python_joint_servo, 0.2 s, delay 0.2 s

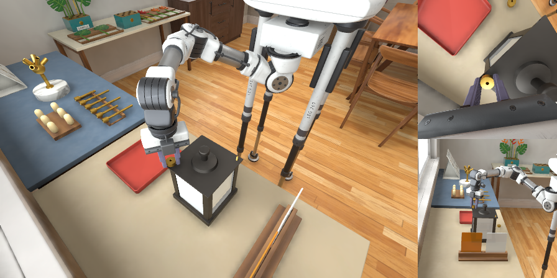R joints 53 114 -89 88 -66 92 160, 778 -63 205, 0 0 -100, -82 57 0, 27. Torso joints 538. Base. Camera 995 247 662, -55 -43 -71, -61 79 -1
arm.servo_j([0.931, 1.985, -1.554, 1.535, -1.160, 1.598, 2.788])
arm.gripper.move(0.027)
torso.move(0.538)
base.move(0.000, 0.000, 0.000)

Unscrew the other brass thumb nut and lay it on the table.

arm.servo_j([0.926, 1.901, -1.468, 1.533, -1.242, 1.677, 1.864])
arm.gripper.move(0.000)
